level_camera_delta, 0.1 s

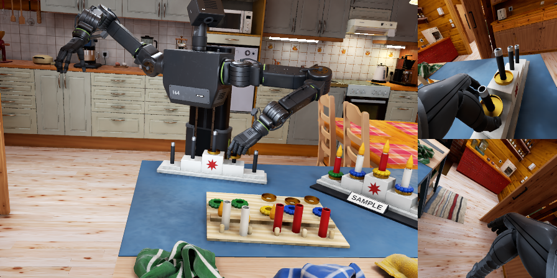R -481 144 1354, 0 100 0, -42 0 -91, 81, tips 13 -10 103, 18 89 104, 3 90 105, -11 90 102, -24 88 86. L 119 392 1248, -27 91 30, 74 0 67, 27, tips 13 -12 104, 12 -66 105, 5 -38 53, -9 -35 47, -18 -35 43. Base. Camera 480, 2 26 96, 100 -7 0

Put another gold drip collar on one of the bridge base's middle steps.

R500500500500500500500 L500517500500500500485t500492499i501508499m500500500r500500500l501501500
